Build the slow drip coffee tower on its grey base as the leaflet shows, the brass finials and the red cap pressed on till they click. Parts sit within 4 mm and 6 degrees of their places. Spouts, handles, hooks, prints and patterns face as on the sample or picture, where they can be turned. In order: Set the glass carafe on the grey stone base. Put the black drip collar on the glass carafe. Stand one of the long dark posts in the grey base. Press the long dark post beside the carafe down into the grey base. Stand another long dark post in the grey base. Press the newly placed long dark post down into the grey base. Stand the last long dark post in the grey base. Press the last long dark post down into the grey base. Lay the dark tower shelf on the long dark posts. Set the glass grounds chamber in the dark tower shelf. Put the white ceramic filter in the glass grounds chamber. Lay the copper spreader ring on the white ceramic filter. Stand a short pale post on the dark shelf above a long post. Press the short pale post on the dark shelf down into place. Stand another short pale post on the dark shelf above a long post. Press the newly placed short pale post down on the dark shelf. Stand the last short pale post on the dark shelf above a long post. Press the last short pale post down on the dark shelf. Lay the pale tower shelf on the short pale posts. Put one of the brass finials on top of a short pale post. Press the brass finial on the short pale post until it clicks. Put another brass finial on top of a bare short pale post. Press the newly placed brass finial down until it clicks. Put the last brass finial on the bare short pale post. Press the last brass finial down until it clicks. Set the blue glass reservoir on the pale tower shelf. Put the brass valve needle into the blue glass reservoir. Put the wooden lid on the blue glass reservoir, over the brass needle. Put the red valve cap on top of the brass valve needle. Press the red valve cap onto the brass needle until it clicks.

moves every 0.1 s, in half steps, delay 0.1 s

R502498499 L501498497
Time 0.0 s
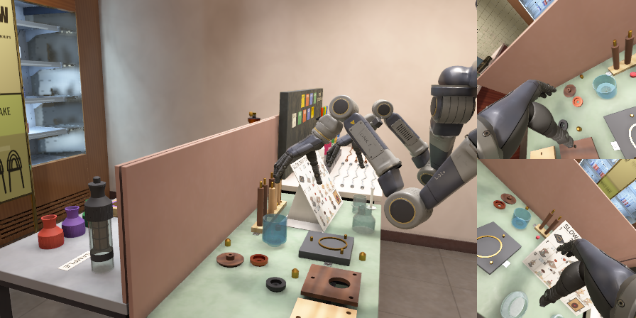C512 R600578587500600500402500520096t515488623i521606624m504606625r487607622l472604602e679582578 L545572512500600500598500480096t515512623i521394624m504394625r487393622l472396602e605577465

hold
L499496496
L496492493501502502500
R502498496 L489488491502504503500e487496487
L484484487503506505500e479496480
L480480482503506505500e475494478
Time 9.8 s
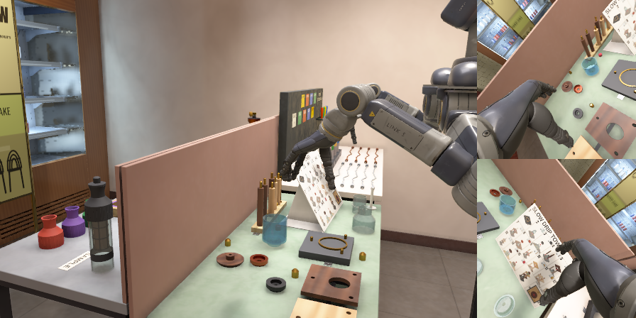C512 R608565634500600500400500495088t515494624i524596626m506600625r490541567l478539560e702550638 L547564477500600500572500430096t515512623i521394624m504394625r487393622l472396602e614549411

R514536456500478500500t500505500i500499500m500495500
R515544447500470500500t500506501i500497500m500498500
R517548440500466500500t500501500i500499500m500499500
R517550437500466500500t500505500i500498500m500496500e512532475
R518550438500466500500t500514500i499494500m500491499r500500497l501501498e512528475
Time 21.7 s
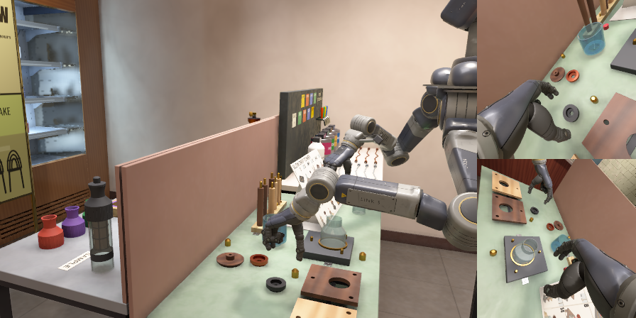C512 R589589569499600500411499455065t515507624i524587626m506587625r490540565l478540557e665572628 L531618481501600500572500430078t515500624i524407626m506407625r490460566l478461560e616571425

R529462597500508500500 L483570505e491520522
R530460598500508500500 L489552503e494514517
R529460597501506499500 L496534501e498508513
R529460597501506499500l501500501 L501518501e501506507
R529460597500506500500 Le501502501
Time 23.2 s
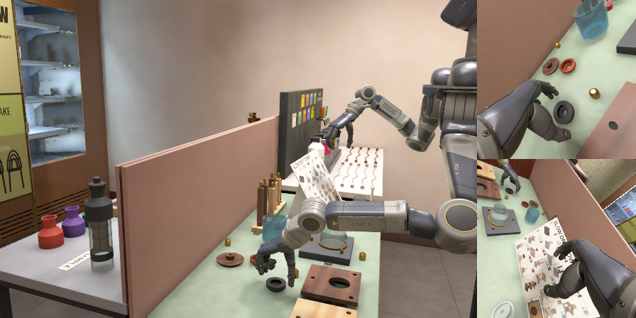C512 R604567625500600500406500467065t515507624i524587626m506587625r490540566l479539560e691560637 L528632482500600500572500430078t515500624i524407626m506407625r490460566l478461560e615574430

hold
L500510500t500494500i500504500m500505500
L499522501
L501524501t500494500i500504500m500505500
L503518500t500496500i500504500m500504500
L501510499t500497500i500504500
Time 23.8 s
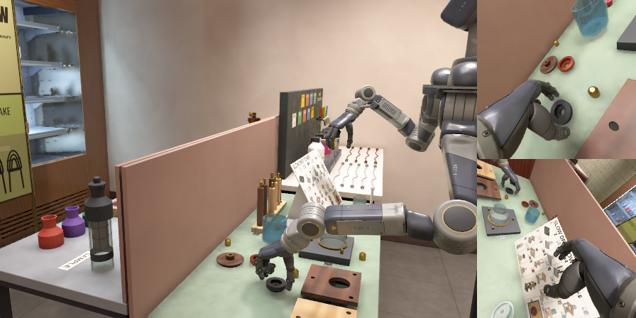C512 R604567625500600500406500467065t515507624i524587626m506587625r490540566l479539560e691560637 L528637482500600500572500430067t515494624i524411626m506412625r490460566l478461560e615576431

Lt500495500i500501500r500500499
Lt500487500i500505500m500506499r500500498l501500498
Lt499500500i500501500m501501500r500499500l501500500
Lt500498500i500503500m501503500r500500501
Lt500499500i500504500m500504501l500500501
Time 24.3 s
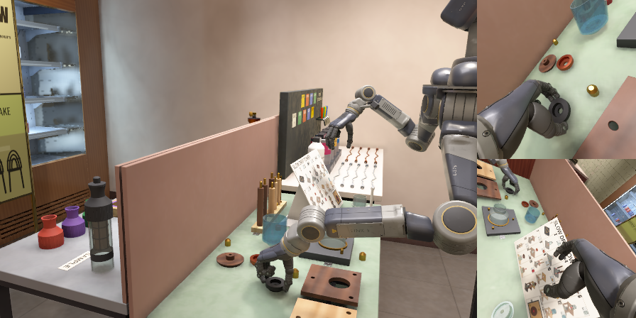C512 R604567625500600500406500467065t515507624i524587626m506587625r490540566l479539560e691560637 L527637482500600500572500430055t515487624i524416626m506417625r490460565l479461559e615576431

Lm500505500
Li500505500
Lt500497500i500501500
Lt500490499i500503499m500504499r500500498l500500498
Lt501484497i499505499m500507498r500500497
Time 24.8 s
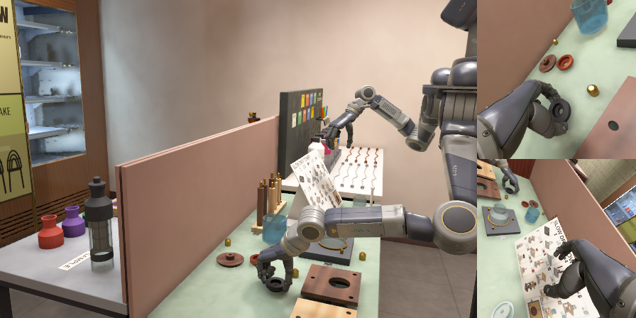C512 R604567625500600500406500467065t515507624i524587626m506587625r490540566l479539560e691560637 L527637482500600500572500430050t515485624i524420625m506420625r490460566l479461559e615576431

Li499506499l501500497
L501496499t501486498i499508500m500509499r500500497
L501486499t500489499i500507500m500508499r500500497l501499497
L503472500t500490499i500506500m500507499r500500497
L506460503t500491499i500504499m500505499r500500497l500500498
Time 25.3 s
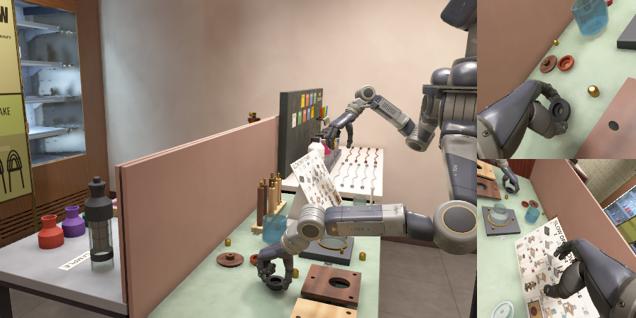C512 R604567625500600500406500467065t515507624i524587626m506587625r490540566l479539560e691560637 L528634482500600500572500430048t515484624i524421626m507421625r490460561l479460555e615575431

L510450510t500493499i499502499m500504499r500499497l500500498
L526444527t500495500i499501500m500503500e505490487
L544444546500502500500r500498499l500499499e510496490
L558448561500504500500i500502500m500503499l500499500e513504499
L565452568t500494499i500503500e511508506
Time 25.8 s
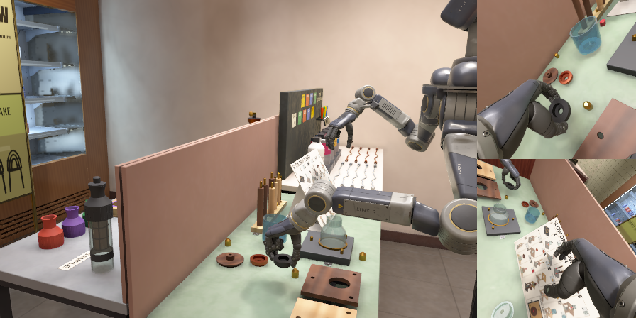C512 R604567625500600500406500467065t515507624i524587626m506587625r490540566l479539560e691560637 L536620492500600500571500429049t515485625i524420625m507421626r490458558l479459553e617574428

L566452569500504500500e505510509
L566454572i500502500e498512513
L565454571501504499500t500492499i500503499m500504499
L566454569501504499500m500505499l500500499
L566454569500504500500r499499499
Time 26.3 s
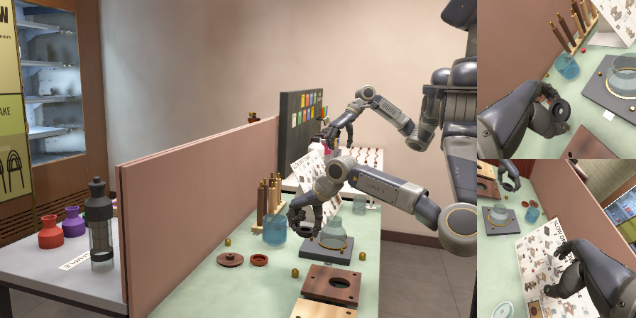C512 R604567625500600500406500467065t515507624i524587626m506587625r490540566l479539560e691560637 L555607512500600500569500427049t515485624i524421625m507421625r490458558l478459553e617578432

L566456569500504500500t501491499i499503500
L568464571500504500500r500499498l500499499
L568472574500504500500e459510544
L565484568500504497500t500491499i500504500
L558496561501504499500l500500499
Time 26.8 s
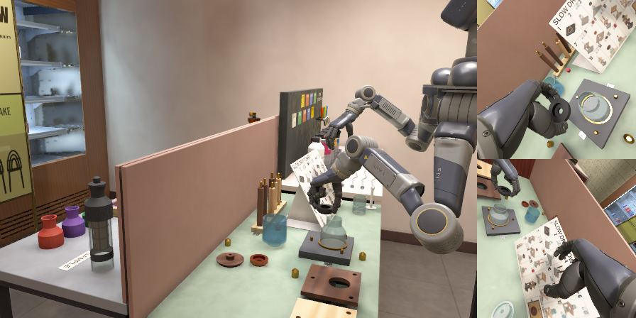C512 R604567625500600500406500467065t515507624i524587626m506587625r490540566l479539560e691560637 L573598532500600500566500425049t515484624i524420625m507421625r490457557l478458552e608581444

L546512548
L532522530500502500500
L517524515
L507522504
Lt500492500i499503500
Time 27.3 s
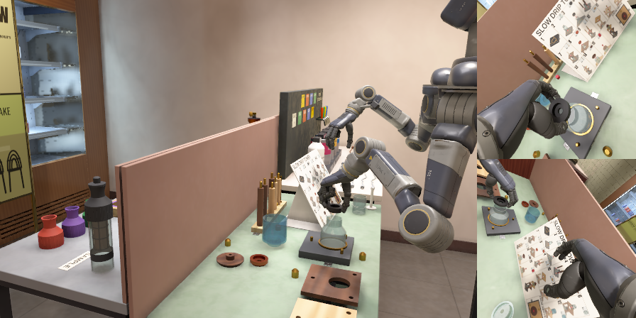C512 R604567625500600500406500467065t515507624i524587626m506587625r490540566l479539560e691560637 L580604540500600500565500424048t515484624i524421625m507421625r490457556l478458551e609584449

Ll501500501
hold
Lt500493499m500504500r500500501
Lt500494499i500502500
Lt500495499m500503500r500501502l500501501
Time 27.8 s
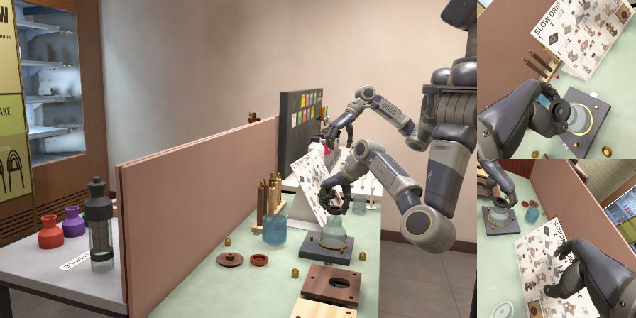C512 R604567625500600500406500467065t515507624i524587626m506587625r490540566l479539560e691560637 L580604540500600500565500424049t515485625i524420626m507421626r490457557l478458552e609584449

Ll500501502
Lr500501502
L501500499t500494499
Lm500504499
Li500503500r499500499
Lt500493500
L500500497
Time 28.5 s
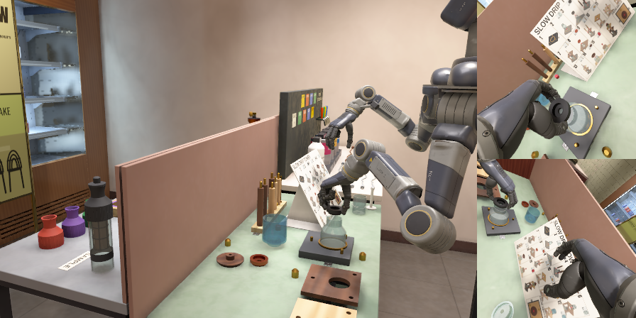C512 R604567625500600500406500467065t515507624i524587626m506587625r490540566l479539560e691560637 L580604540500600500565500424049t515485624i524420626m507421625r490458559l478459554e609584449

Ll501500499
hold
Lt500495499i499502499m500503499l501500500
Lr500500501
Lt500496500i500501500l500500501
